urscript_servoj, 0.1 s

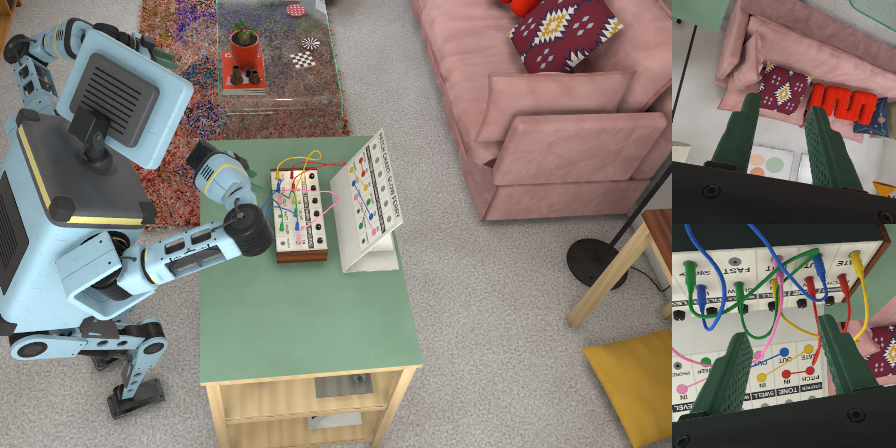R joints 142 19 -102 117 -117 88 -73, 533 -48 930, 66 -7 -74, 12 99 1, 50. L joints 147 93 -79 137 -101 72 42, 457 380 1066, 81 -7 -58, 8 100 0, 34. Torso joints 310. Base. Camera 61 -1129 2350, 35 48 -81, 87 -48 8
servoj([2.4864, 0.3400, -1.7739, 2.0434, -2.0442, 1.5300, -1.2795]) # right
rq_move(140) # right
servoj([2.5608, 1.6253, -1.3816, 2.3909, -1.7594, 1.2653, 0.7391]) # left
rq_move(175) # left
set_torso([0.310])
set_base([0.000, 0.000, 0.0000])

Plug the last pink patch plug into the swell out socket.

servoj([2.5334, 0.3440, -1.7222, 2.0565, -1.9732, 1.5676, -1.2956]) # right
set_base([0.000, 0.000, -0.0001])
